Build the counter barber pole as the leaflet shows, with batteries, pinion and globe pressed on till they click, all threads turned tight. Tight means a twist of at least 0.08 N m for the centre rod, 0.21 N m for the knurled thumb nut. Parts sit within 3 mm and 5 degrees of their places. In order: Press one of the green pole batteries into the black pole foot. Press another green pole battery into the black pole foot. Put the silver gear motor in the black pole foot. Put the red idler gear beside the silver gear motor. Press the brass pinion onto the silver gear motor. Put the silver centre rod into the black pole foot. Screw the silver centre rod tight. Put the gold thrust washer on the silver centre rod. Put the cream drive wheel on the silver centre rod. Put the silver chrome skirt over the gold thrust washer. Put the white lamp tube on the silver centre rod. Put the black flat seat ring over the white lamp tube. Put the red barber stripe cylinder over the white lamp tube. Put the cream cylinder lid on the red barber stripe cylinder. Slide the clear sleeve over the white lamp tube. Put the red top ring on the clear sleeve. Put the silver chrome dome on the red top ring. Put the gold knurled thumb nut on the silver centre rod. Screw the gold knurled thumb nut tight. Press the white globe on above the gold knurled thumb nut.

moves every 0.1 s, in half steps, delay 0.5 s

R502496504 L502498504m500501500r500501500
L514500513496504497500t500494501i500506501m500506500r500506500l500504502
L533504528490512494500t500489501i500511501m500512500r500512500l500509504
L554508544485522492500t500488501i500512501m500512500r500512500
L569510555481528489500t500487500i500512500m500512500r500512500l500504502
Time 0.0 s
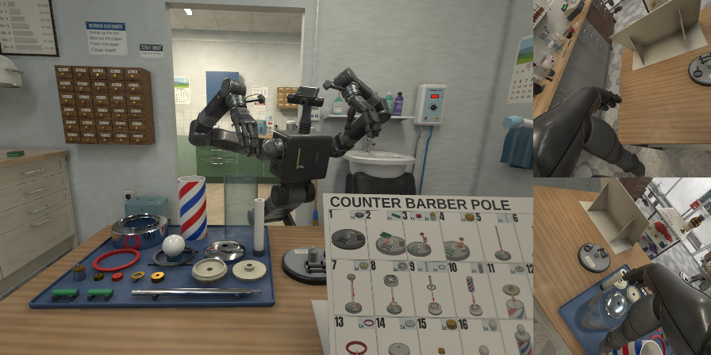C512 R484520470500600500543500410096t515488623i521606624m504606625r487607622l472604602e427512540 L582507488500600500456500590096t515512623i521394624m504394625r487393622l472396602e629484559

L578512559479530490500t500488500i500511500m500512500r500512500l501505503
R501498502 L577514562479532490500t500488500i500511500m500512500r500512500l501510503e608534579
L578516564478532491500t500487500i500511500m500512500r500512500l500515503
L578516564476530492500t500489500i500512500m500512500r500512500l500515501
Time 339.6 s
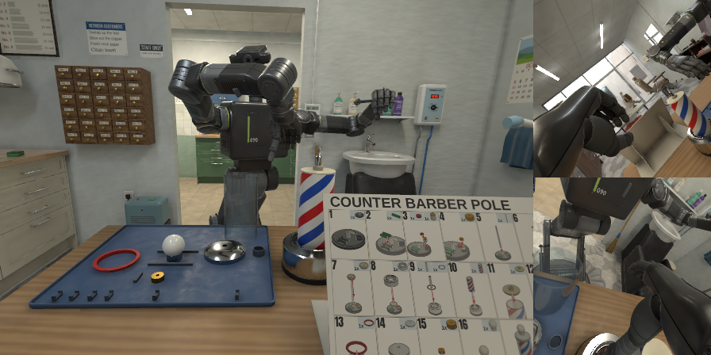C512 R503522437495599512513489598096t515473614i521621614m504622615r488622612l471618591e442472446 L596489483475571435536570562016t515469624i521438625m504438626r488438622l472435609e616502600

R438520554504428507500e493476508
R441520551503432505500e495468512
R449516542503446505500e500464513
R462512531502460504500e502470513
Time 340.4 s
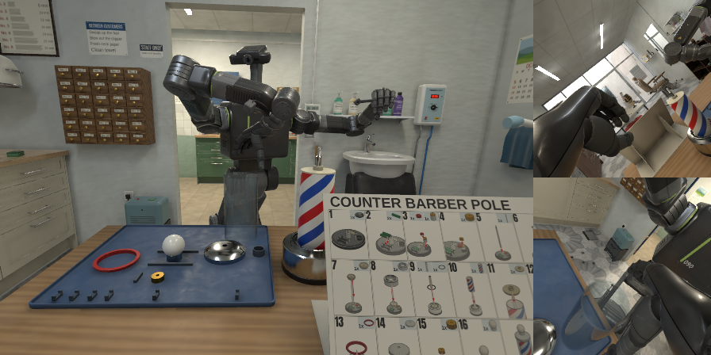C512 R481530456479598505433482572096t514472614i521621614m504622616r488622612l471618591e438467448 L596489484475571435536570562016t515469624i521438625m504438626r488438622l472435609e616502600

R498500501
R498504501
R496524502
R496546500
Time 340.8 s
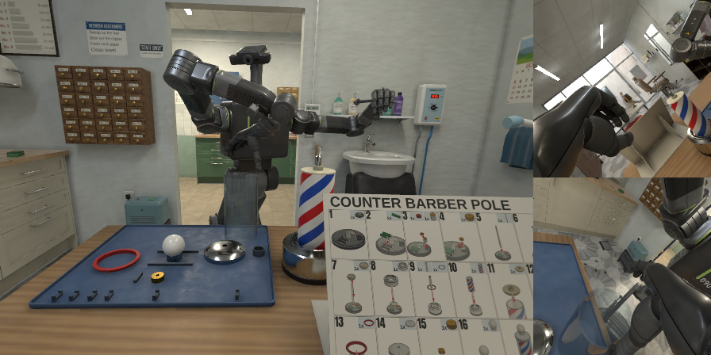C512 R479530457479598504428482567096t514472614i521621614m504622616r488622612l471618591e438465449 L596489484475571435536570562016t515469624i521438625m504438626r488438622l472435609e616502600

R496558500
R497556499498500501500
R497546499
R497534499
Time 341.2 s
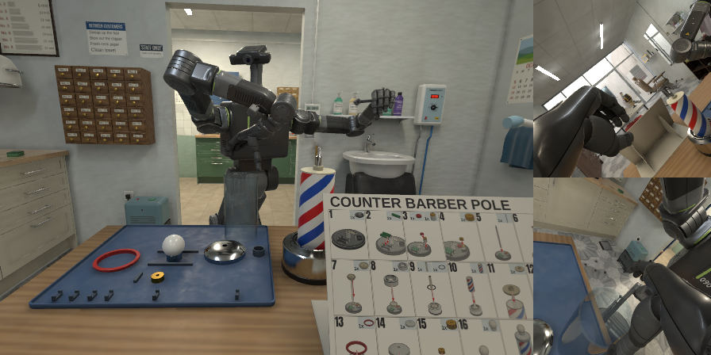C512 R479532457479598504429482568096t514472614i521621614m504622616r488622612l471618591e439465449 L596489484475571434536570562016t515469624i521438625m504438626r488438622l472435609e616502600

R497518499
hold
hold
Rt501503502i500498502m500497502r500498502l501499501
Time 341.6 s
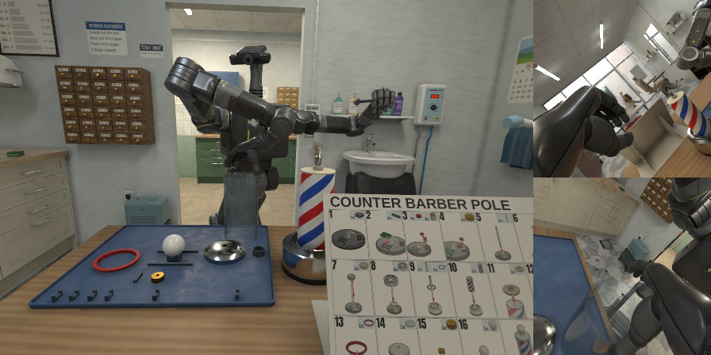C512 R479542457478597503429481568096t514472614i521621614m504622616r488622612l471618591e441471447 L596489483475571435536570562016t515469624i521438625m504438626r488438622l472435609e616502600

R498498501t501507505i500492506m500491506r500492506l501494506
Rt501512507i500488508m500488508r500488508l501490508
Ri500487508m500488508r500487508l500489508
Rt500499500i500487506m500488504r500487505l500490507
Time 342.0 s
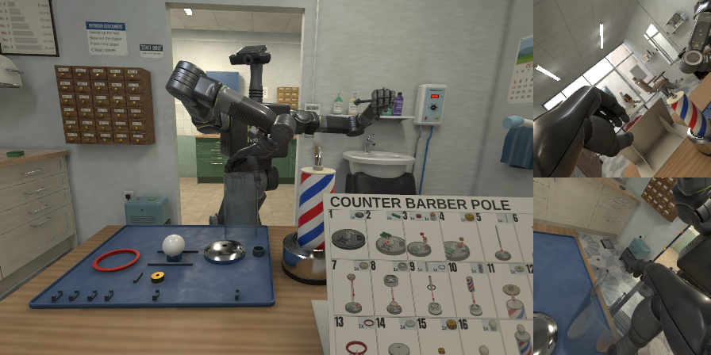C512 R479545457478597503429482568096t514472614i521621614m504622616r488622612l471618591e441472446 L596489484475571435536570562016t515469624i521438625m504438626r488438622l472435609e616502600

Rt500496497i500495502m500500499r500494502
Rt501504500i499493502m500500498
Rt501515504i499492502m500501499
Ri500488503m500496501
Rt500511503i500486504m500495501r500499500
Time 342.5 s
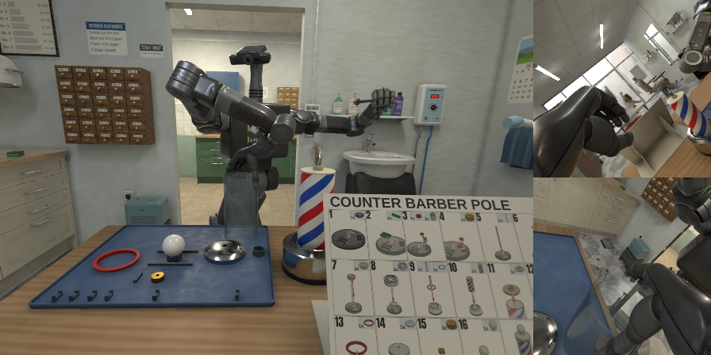C512 R479545457478597503429481568096t515480619i521613621m504610624r488609620l472608600e441472446 L596489484475571435536570562016t515469624i521438625m504438626r488438622l472435609e616502600

Rt500507502i500484505m500494502
hold
Rt499507501
hold
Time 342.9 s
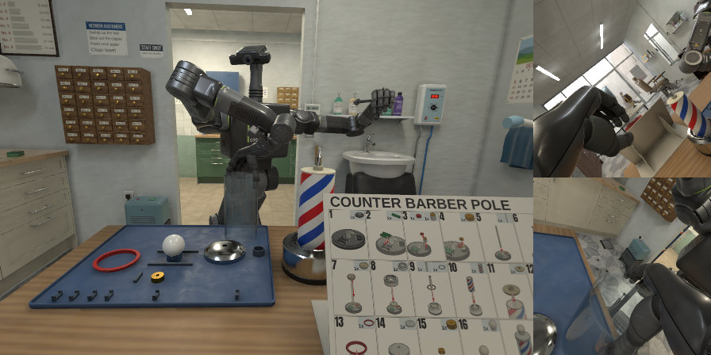C512 R479544457478597503429481568096t515485620i521611622m504609623r488605622l472603603e441472446 L596489484475571434536570562016t515469624i521438625m504438626r488438622l472435609e616502600

R497498499
R496490500
R497476499t497507502i499484505
R501460502500496500500e500474509
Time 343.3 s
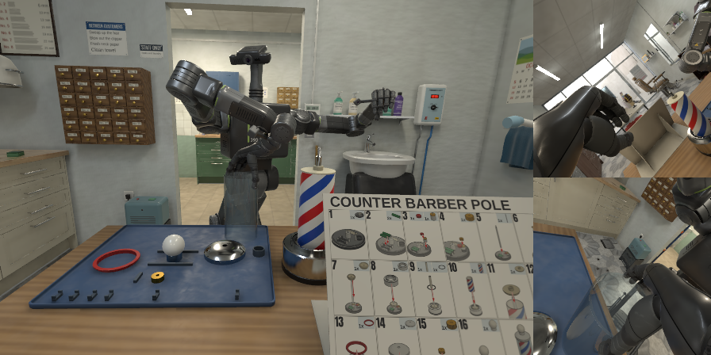C512 R479544457478597503429482568096t516486621i521610622m504608624r488604622l472603603e441472446 L596489484475571434536570562016t515469624i521438625m504438626r488438622l472435609e616502600

R509442504500484500500e512464514
R519422511500468500500e527450522
R529408512500454500500e541430535
R532400515500448500500e552402557
R532400515500446500500t500508501e552390575
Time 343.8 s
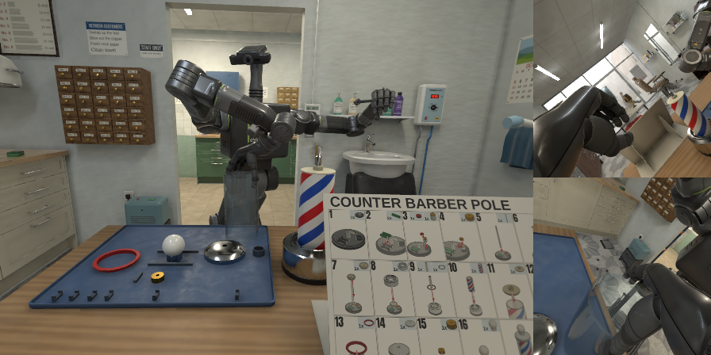C512 R479542457478597503429482568096t515484621i521609622m504607624r488604622l472603603e440470447 L596489483475571435536570562016t515469624i521438625m504438626r488438622l472435609e616502600

R531402516500446500500e543398579
R531402513500446500500e535408585
R531400511500446500500e529410595
R531400511500446500500e521416602
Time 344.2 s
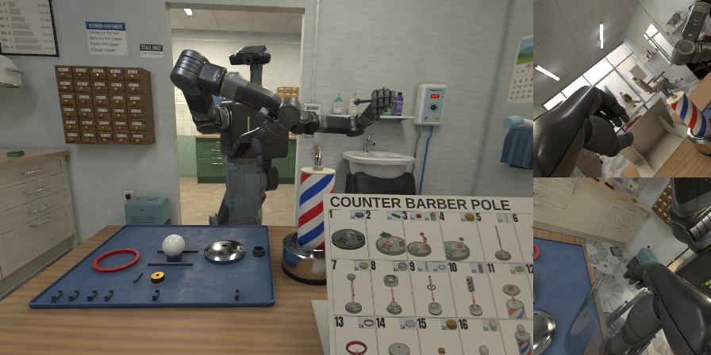C512 R484525458478597497413482547096t515485621i521610622m504607624r488604622l472603603e447458453 L596489483475571435536570562016t515469624i521438625m504438626r488438622l472435609e616502600

R531400513500446500500e512424602
R531400513500444500500e504436595
R531402513500446500500t498506501i499484504e495450586
R533404508500444500500e489462571
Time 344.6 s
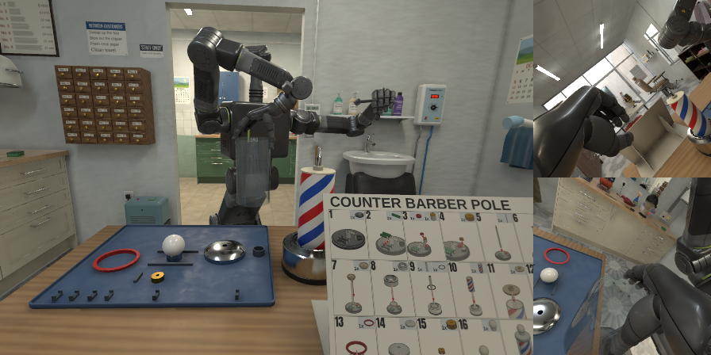C512 R491507460480597490403481514096t515485621i521610622m504607624r488604622l472603603e454439469 L596489484475571435536570562016t515469624i521438625m504438626r488438622l472435609e616502599

R537408501500446500500e488474551
R539418493500446500500e489484531
R546426485500446500500e493492513
R552436475499446498500e496500500
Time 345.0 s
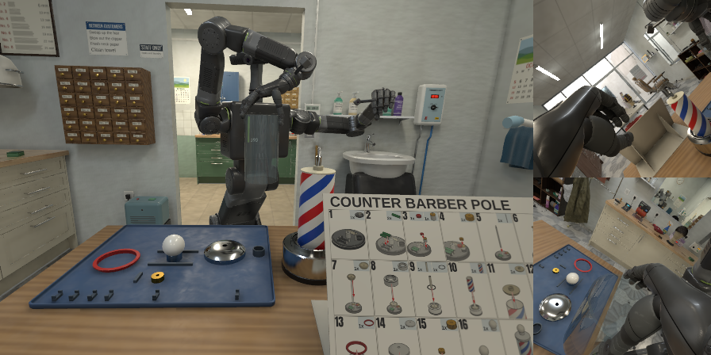C512 R497489463485597484404481478096t515485621i521609623m504607624r488604622l472603603e455427487 L596489484475571434536570562016t515469624i521438625m504438626r488438622l472435609e616502599

R557444466499446498500e501504493
R561454457499446498500e505508484
R567460447500444500500e510512479
R570466439500444500500e512514471
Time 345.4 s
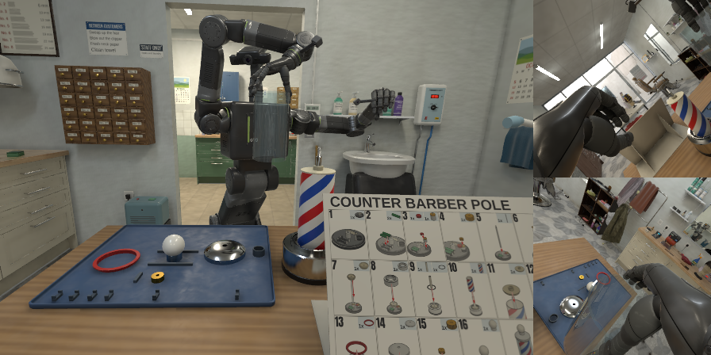C512 R504475462490598480415481450096t515484620i521608623m504607624r488604622l472603603e453423494 L596489484475571434536570562016t515469624i521438625m504438626r488438622l472435609e616502599

R570474435499444498500e512518467
R563476430499446498500e503520462
R551480424499446498500e494524458
R534484417499446498500e482526451
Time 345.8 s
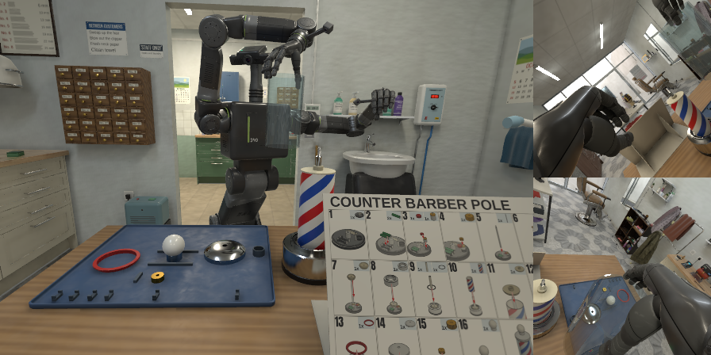C512 R516465456498598478438482424096t515484620i521608623m504607624r488604622l472603603e454424491 L596489484475571434536570562016t515469624i521438625m504438626r488438622l472435609e616502599

R519490409499446498500e468530442
R504492403501446497500e459534438
R495496399501444497500e455540435
R490504406501450497500
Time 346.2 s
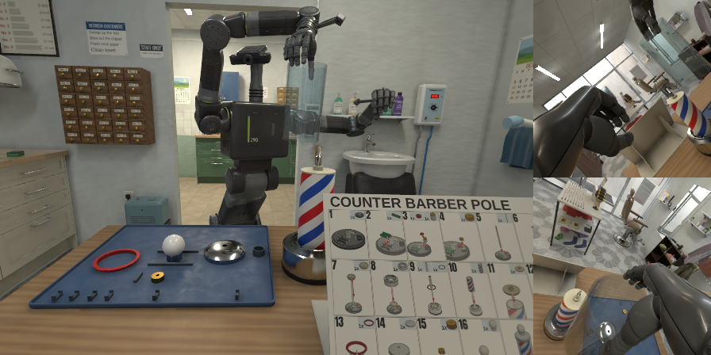C512 R529460443505598479470482407096t515484620i521608623m504607625r488604622l472603603e455428484 L596489484475571434536570562016t515469624i521438625m504438626r488438622l472435609e616502599

R490514424499460498500t500507501i499484504m501497500
R493526452499474498500
R495538478
R498544496
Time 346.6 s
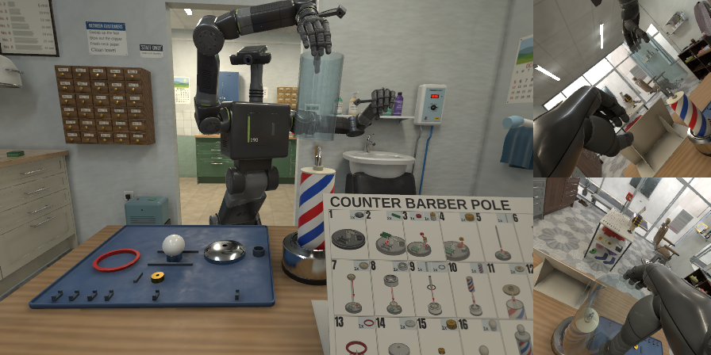C512 R533458426512598483504482402096t515484620i521608623m504607624r488604622l472603603e448434473 L596489484475571434536570562016t515469624i521438625m504438626r488438622l472435609e616502599

R496546502
R495536503
hold
R496502500
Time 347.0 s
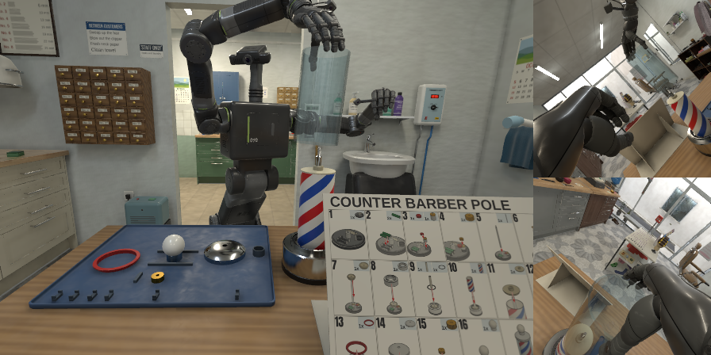C512 R532463413517598486528482406096t515484620i521608623m504606624r488604622l472603603e443441465 L596489483475571435536570562016t515469624i521438625m504438626r488438622l472435609e616502600

hold
hold
R495514503500500496500
R493534499498500492500
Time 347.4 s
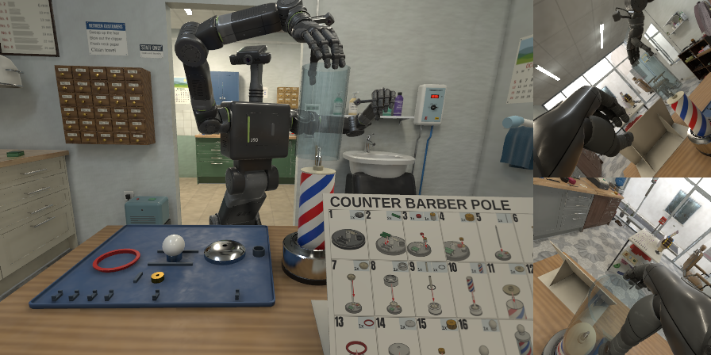C512 R532470413517598486528482406096t515484620i521608623m504606624r488604622l472603603e441443464 L596489483475571435536570562016t515469624i521438625m504438626r488438622l472435609e616502600

R490558498
R493570499500500496500e484516486
R496582500e491516487
R498586501
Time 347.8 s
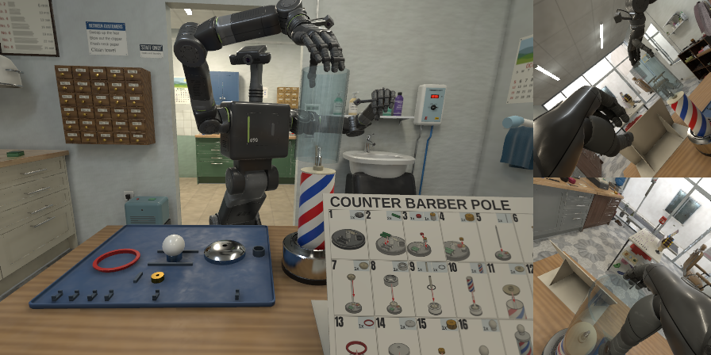C512 R532471413518597486527481406096t515484620i521608623m504606624r488604622l472603603e440443463 L596489484475571435536570562016t515469624i521438625m504438626r488438622l472435609e616502600

R498588501
R496588502
R496588502
R496590502
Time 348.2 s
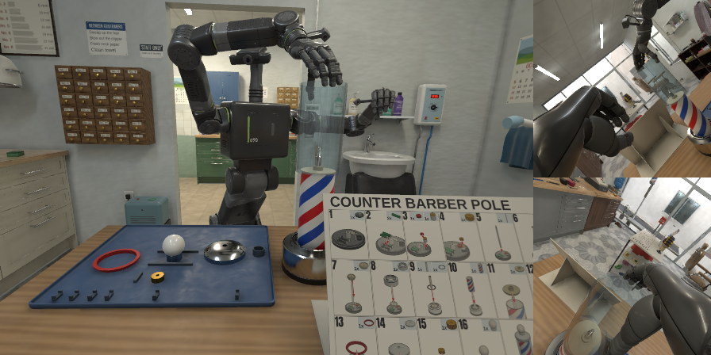C512 R531482413521597485527480406096t515484620i521608623m504606624r488604622l472603603e437446461 L596489483475571435536570562016t515469624i521438625m504438626r488438622l472435609e616502600

R496588502
R496584500e511528483
R496574500e511524486
R496558502e510520488
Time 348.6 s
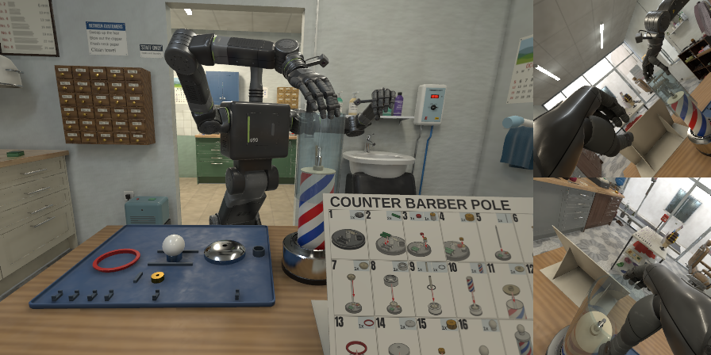C512 R532499413521597485527480406096t515484620i521608623m504606624r488604622l472603603e436451457 L596489483475571435536570562016t515469624i521438625m504438626r488438622l472435609e616502600

R497532504e505514493
Re503506496
hold
hold
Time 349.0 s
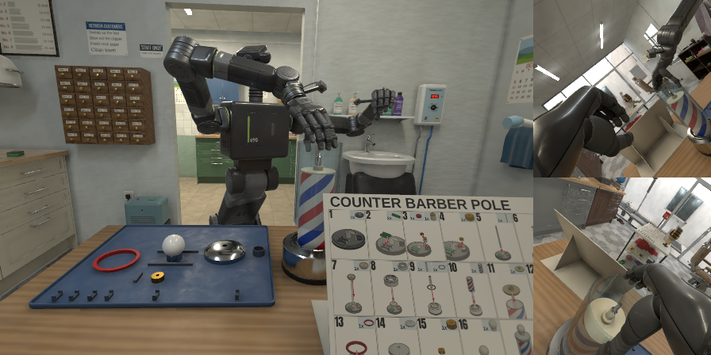C512 R532518413521597486527480406096t515484620i521608623m504606624r488604622l472603603e438457453 L596489483475571435536570562016t515469624i521438625m504438626r488438622l472435609e616502600

hold
R495498498
R495502496499500498500
R494506496
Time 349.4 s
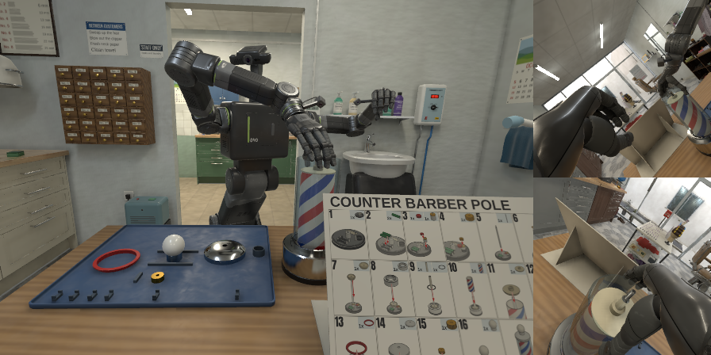C512 R532523413521597486527480406096t515484620i521608623m504606624r488604622l472603603e439458452 L596489483475571435536570562016t515469624i521438625m504438626r488438622l472435609e616502600

R495508498
R496508500
R498506501
R498506501
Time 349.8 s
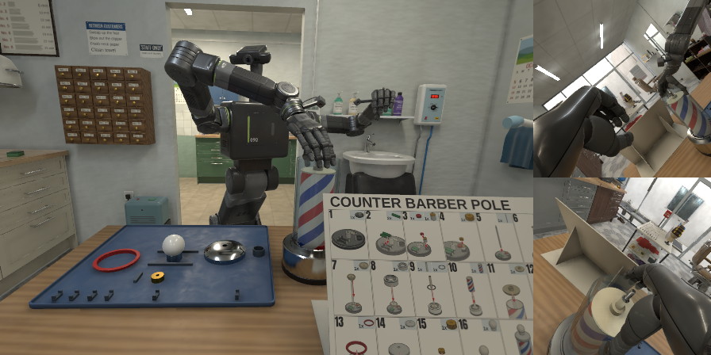C512 R531523413521597485527480406096t515484620i521608623m504606624r488604622l472603603e438459452 L596489483475571435536570562016t515469624i521438625m504438626r488438622l472435609e616502600

hold
hold
R496496502
hold
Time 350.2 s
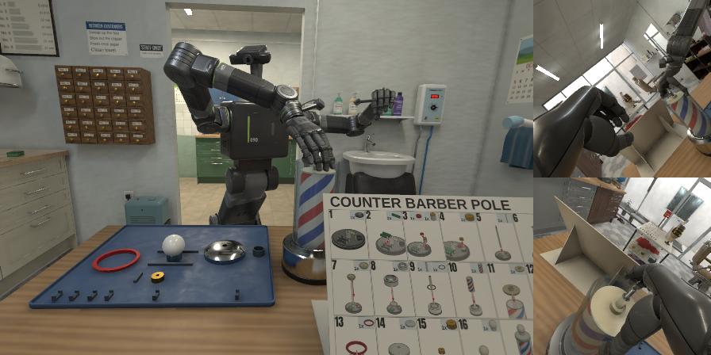C512 R531525412521597485527480406096t515484620i521608623m504606624r488604622l472603603e438460451 L596489483475571435536570562016t515469624i521438625m504438626r488438622l472435609e616502600

R496498502t499507502i499485504m500498500
Rt497503501i500493502m500499500
Rt500500499i500501500m500501500
Rt500499499i500501499m500501499r500501500l500501499
Rt500498499i500501499m500502499r500502500l500502498
Rt500498499i500502498m500502498r500503500l500503498
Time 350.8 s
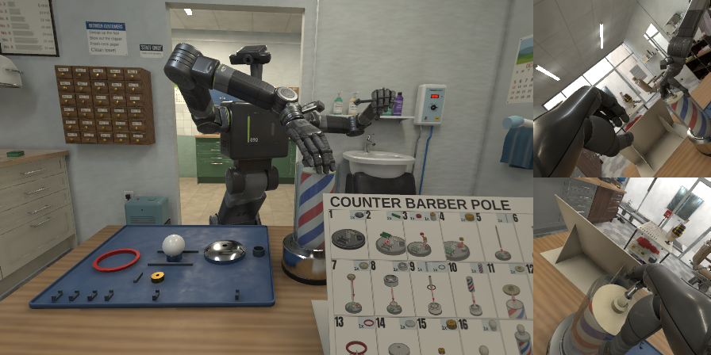C512 R531526412522597485527480406096t515483620i521608623m504606624r488604622l472603603e439460451 L596489483475571435536570562016t515469624i521438625m504438626r488438622l472435609e616502600

Rt501496499i500504498m500504498r500505499l500505497
Rt503491496i500512492m500512493r500512493l500511492
Rt499492496i500510493m500512493r500515490l500511492
Rt499495497l500509493
Rt497499498
